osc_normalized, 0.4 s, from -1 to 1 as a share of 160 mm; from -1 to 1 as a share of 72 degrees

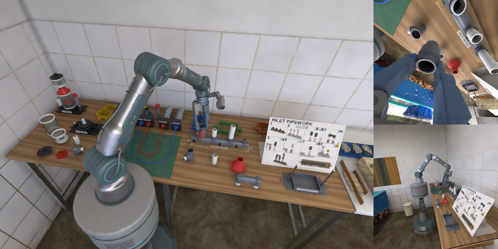R 316 -494 245, -38 -6 -92, 17 -99 0, 40. Base. Camera -490 -213 1031, 72 -15 -68, -20 -98 1

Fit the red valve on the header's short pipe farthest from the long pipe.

[0.000, 0.001, 0.000, 0.000, 0.000, 0.000, 0.33, 0.145, 0.223, 0.000]
